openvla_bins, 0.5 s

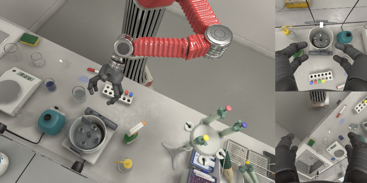R -322 -486 866, -17 42 89, 35 87 -35, 126, tips 18 -74 147, 18 74 147, -18 74 147, -18 -74 147. L -147 20 794, -42 78 46, -86 -51 8, 64, tips 18 40 141, 18 -40 142, -18 -41 142, -18 40 142. Camera 1100, 17 -42 -89

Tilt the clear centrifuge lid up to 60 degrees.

128 128 128 128 128 128 255 128 128 128 128 128 128 128 128 128 128 128 128 135 116 123 128 128 128 131 128 128 128 128 128 128 128 128 128 128 128 128
